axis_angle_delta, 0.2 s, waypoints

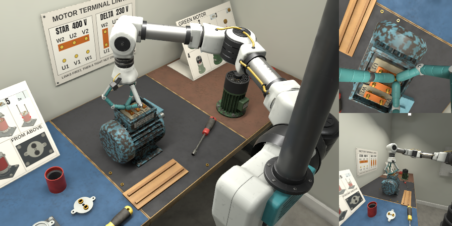R 601 -72 186, 0 0 -100, 100 -1 0, 5, tips 0 -8 166, 8 4 168, -8 5 168. Base. Camera -134 443 947, 54 -54 -65, -67 -74 5

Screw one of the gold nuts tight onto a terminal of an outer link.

position: 0.0 0.0 -0.1; rotation: -0.64 0.52 -0.57 0.1; gripper: 1.0; thumb: 0.0 -0.3 0.0; index: 0.3 0.2 0.0; middle: -0.2 0.1 0.0
